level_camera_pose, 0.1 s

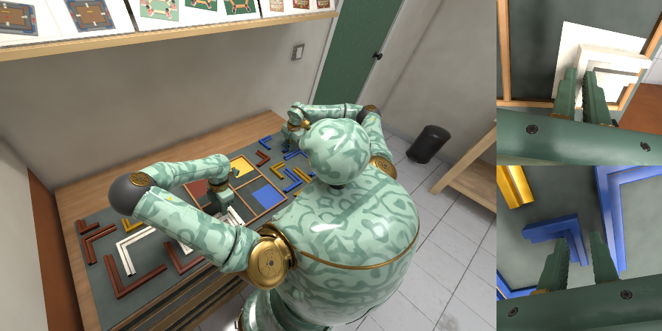R 262 737 879, 0 100 -1, 60 -1 -80, 24. L -45 719 467, 11 98 -16, 60 -19 -78, 9. Base. Camera 773, 5 71 70, 100 -7 0
R565684470500600499560499420024 L489680367511598484560481422009 B500500500

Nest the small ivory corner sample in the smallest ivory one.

R565685470 L489681367511598485560481422000
